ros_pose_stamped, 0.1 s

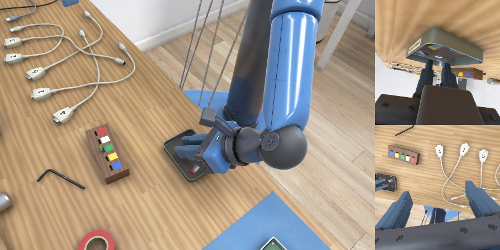R 528 97 276, 5 16 -99, 46 -88 -12, 94. L 377 360 33, 42 -64 -64, 84 55 -1, 18. Camera 552 660 561, -31 -53 -79, -89 45 5
right_pose: {position: {x: 0.5278, y: 0.0968, z: 0.2758}, orientation: {x: -0.969, y: -0.232, z: -0.044, w: 0.072}}
right_gripper: {position: 0.0940}
left_pose: {position: {x: 0.3771, y: 0.3602, z: 0.0333}, orientation: {x: 0.430, y: 0.798, z: -0.203, w: 0.370}}
left_gripper: {position: 0.0182}

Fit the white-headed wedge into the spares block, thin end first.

right_pose: {position: {x: 0.5275, y: 0.0974, z: 0.2758}, orientation: {x: -0.969, y: -0.232, z: -0.045, w: 0.072}}
left_pose: {position: {x: 0.3800, y: 0.3550, z: 0.0250}, orientation: {x: 0.431, y: 0.797, z: -0.200, w: 0.373}}
